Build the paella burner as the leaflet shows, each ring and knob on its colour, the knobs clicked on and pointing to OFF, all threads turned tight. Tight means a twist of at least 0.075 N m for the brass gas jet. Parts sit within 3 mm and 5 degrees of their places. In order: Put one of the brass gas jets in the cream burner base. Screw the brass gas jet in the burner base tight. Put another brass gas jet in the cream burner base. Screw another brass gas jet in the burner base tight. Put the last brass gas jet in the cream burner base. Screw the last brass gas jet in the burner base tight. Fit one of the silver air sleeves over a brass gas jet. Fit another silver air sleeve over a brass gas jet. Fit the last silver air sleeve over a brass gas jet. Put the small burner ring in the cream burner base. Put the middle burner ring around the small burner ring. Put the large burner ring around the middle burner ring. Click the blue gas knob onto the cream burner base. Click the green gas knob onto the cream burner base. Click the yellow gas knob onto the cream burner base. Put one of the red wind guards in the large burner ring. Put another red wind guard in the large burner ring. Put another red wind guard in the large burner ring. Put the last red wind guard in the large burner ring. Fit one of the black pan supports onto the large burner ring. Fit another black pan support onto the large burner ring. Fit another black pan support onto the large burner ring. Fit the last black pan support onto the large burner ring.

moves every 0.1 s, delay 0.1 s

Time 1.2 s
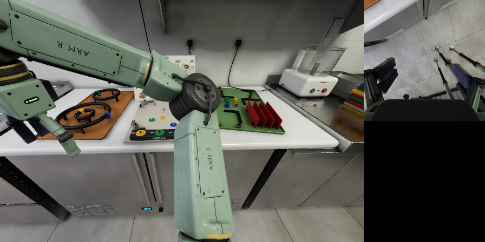C536 R430556303500600500592500460120e508538321 E523536

hold
R500497500
R500490500e500491500
R500482500e500482500
R500476500e500477499
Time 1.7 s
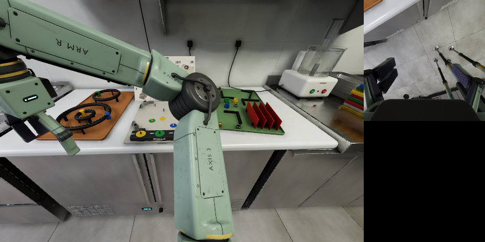C536 R431556303500600500592500460120e508539321 E523536

R500477500e499478499
R500477500e499478499
R500480500e500480500
R500484500e501482501
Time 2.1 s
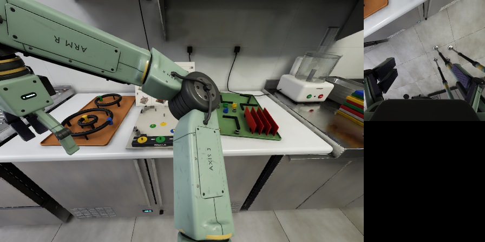C536 R431554303500600500592500460120e508538321 E523536

R500491500e501487502
hold
hold
hold
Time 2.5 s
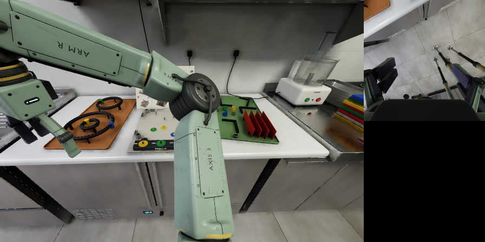C536 R431557303500600500592500460120e508538321 E523536

hold
hold
E488505
E463514
E436524
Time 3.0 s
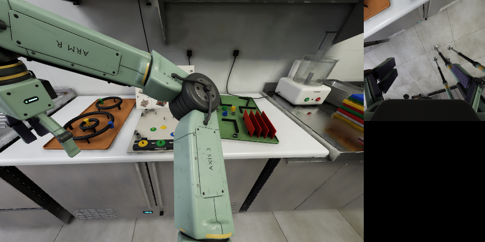C536 R430556303500600500592500461120e507538321 E522536

E424528
E435524
hold
hold
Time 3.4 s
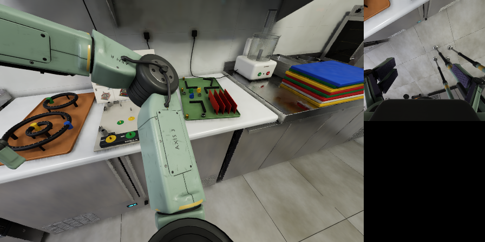C542 R412554281500600500599500487120e481535320 E507542

hold
hold
hold
hold
hold
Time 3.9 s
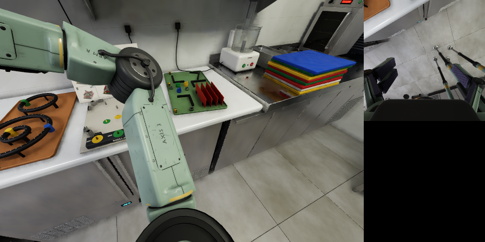C544 R409553276500600500600500494120e476535319 E503543

R502497506499503499500
R506494514498508498500e512495501
R511492527495516497500e525493503
R516492538493522496500e533493505
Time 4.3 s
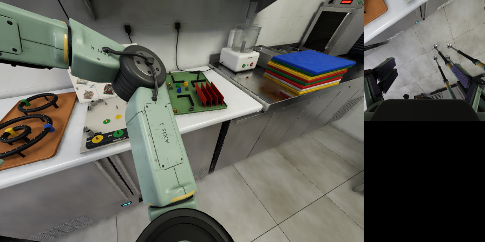C544 R411552280502600498599498485120e478534319 E503543

R520494548491528495500e538498507
R523497555489532495500e541502508
R524499558488533497500e541506508
R523499558488534498500
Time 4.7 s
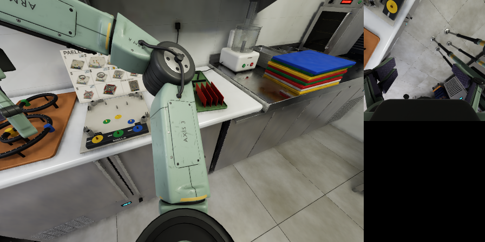C544 R420550301504598481583486446120e494533322 E503543

R522500557488533499500
R523500559488534500500
R523500558488533501500
R522500557488533502500
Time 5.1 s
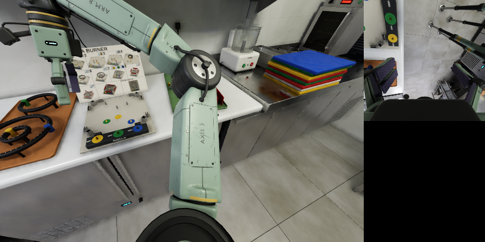C544 R430549326490593464547473416120e509537325 E503543

R522500558489534504500
R521500558490533505500
R521499559490533506500
R521499559491534508500
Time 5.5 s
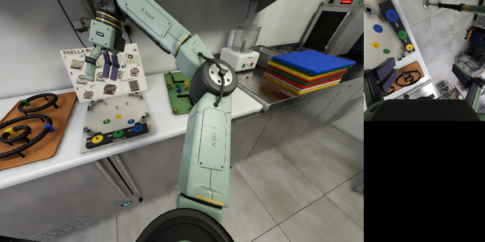C544 R440549352465584460505458409120e520542326 E503543

R522500559492534509500
R522500560493534509500
R520499560494533510500
R521499562495535511500
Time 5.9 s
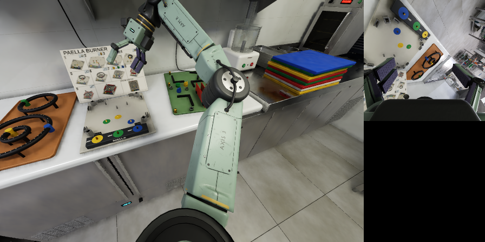C544 R450549377437574474468445423120e528547325 E503543

R522499561496534512500e523508494
R522499561497534512500
R522499562499535513500
R522499562500535513500
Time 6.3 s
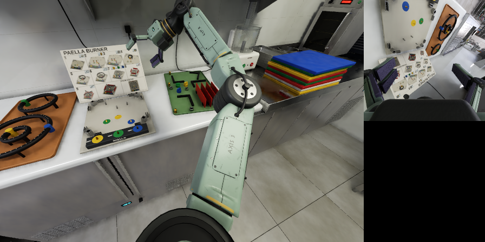C544 R460549403421560506445433450120e536551324 E503543

R523498562502535513500
R522498562503535513500
R522498561504535512500
R522498561505535512500
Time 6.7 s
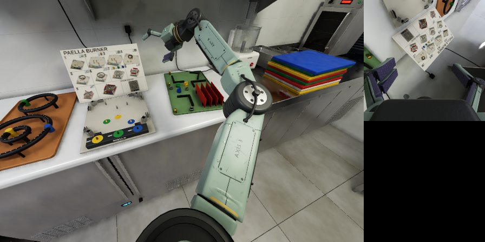C544 R471549430425545548440423479120e543554321 E503543

R523498561507535511500
R523499560508534510500
R520498553508531509500
R517498547508528507500
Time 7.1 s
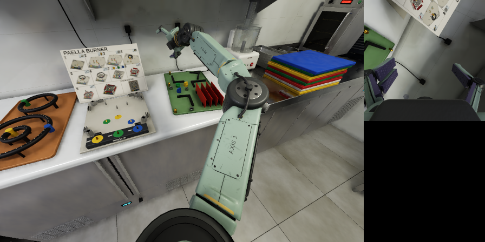C544 R482549456451530582448415501120e541552322 E503543

R516497543508526506500
R515496541508524505500e446488512
R513493538508522504500e444509518
R508494529506517503500e452522518
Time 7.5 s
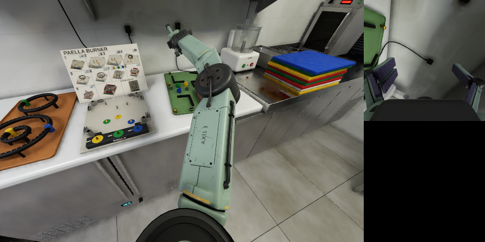C544 R490549474482518597458410509120e524545326 E503543

R504497520504512502500e461525515
R501499511503507501500e475517509
Re487508504
hold
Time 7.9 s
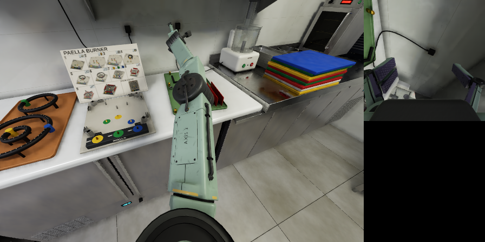C544 R493548481496512599462408510120e510553331 E503543

hold
hold
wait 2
R499500500
hold
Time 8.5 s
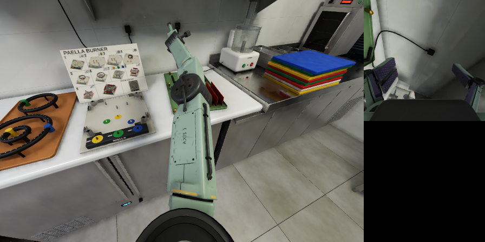C544 R493548481497512599462408510120e509554332 E503543

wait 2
R499500500
R499499500
R498498500500499500500
R497496500
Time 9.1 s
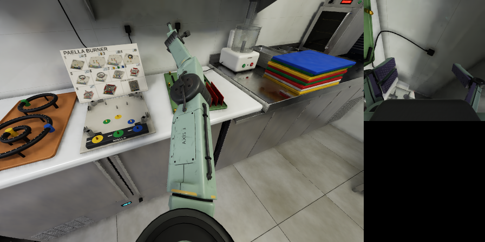C544 R492547481496512599462408510120e508554332 E503543

R496494499501499501500
R494493499502498501500
R494491499502498501500
R493489499502498501500
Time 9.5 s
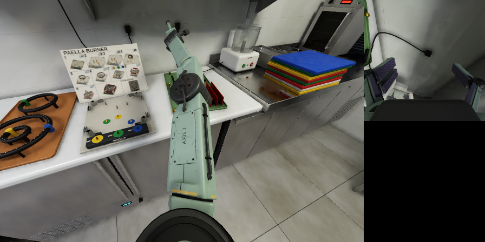C544 R490545481494510599462408507120e508554332 E503543

R492486499503498501500
R492485498503497502500e499502501
R492484498503497502500e500503501
R494483498504497502500e500501502
